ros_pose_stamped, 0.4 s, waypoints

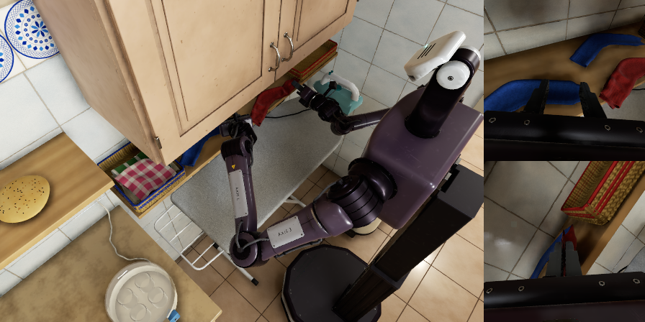R 582 -261 1177, 96 -27 -10, -25 -61 -75, 3. L 618 94 1229, 75 -43 -50, -50 -87 0, 44. Base. Camera -4 674 2140, 41 -42 -81, -73 -68 -2
right_pose: {position: {x: 0.5824, y: -0.2615, z: 1.1769}, orientation: {x: -0.627, y: 0.397, z: -0.642, w: 0.192}}
right_gripper: {position: 0.0033}
left_pose: {position: {x: 0.6182, y: 0.0935, z: 1.2289}, orientation: {x: 0.836, y: -0.224, z: 0.484, w: 0.129}}
left_gripper: {position: 0.0443}
base: {forward: 0.0000, left: 0.0000, turn_left: 0.000}

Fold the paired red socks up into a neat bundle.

right_pose: {position: {x: 0.5865, y: -0.2463, z: 1.1890}, orientation: {x: -0.675, y: 0.308, z: -0.662, w: 0.109}}
right_gripper: {position: 0.0000}
left_pose: {position: {x: 0.6182, y: 0.0937, z: 1.2288}, orientation: {x: 0.836, y: -0.224, z: 0.484, w: 0.129}}
base: {forward: 0.0000, left: -0.0001, turn_left: 0.000}
